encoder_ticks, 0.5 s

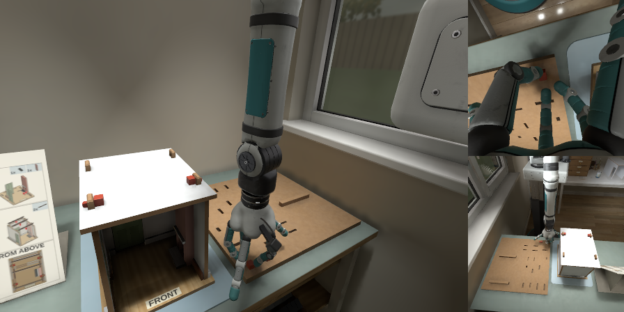R joints -20 69 110 0 0 -7, 428 133 52, 0 0 -100, 89 46 0, 27, tips 0 -21 147, 112 -36 130, 12 17 147, -12 17 147, -113 -36 129. Torso joints 934. Base. Camera 74 374 469, 82 -43 -36, -45 -89 5
1824,2838,3298,2044,2053,1965,27,0,-21,147,112,-36,130,12,17,147,-12,17,147,-113,-36,129,934,0,0,2048

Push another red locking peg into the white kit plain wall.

1823,2862,3279,2049,2047,1967,27,0,-22,147,112,-36,130,12,17,147,-12,17,147,-113,-36,129,934,0,0,2048
